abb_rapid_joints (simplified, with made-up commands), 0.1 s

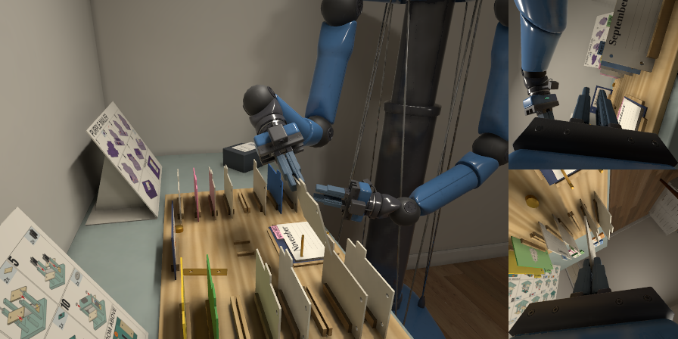R joints 9 9 112 46 -88 -27, 571 -131 219, 49 65 -59, -60 74 31, 6. L joints -38 -11 82 130 -41 -41, 358 -148 106, 35 -92 16, 2 -16 -99, 16. Torso joints 707. Base. Camera 1171 103 489, -82 -45 -36, -49 87 1
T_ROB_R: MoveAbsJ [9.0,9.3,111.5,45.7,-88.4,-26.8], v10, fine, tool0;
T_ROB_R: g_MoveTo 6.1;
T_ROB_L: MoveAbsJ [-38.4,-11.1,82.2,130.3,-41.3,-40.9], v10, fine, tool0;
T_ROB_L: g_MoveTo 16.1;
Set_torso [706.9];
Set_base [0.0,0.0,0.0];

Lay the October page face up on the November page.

T_ROB_R: MoveAbsJ [15.3,9.4,115.4,54.7,-95.1,-19.8], v400, fine, tool0;
T_ROB_R: g_MoveTo 0.1;
T_ROB_L: MoveAbsJ [-31.0,-8.2,82.9,125.6,-52.0,-38.8], v400, fine, tool0;
Set_base [0.1,0.2,0.0];
